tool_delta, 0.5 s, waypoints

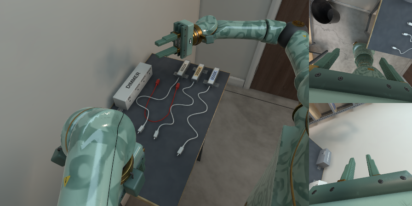R -13 433 580, -80 -9 -59, 2 -99 13, 31. L -87 450 149, 0 100 1, 43 0 90, 110. Base. Camera 743, -5 77 64, 100 7 0

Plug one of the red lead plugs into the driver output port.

R438467482481453591500 L500500500
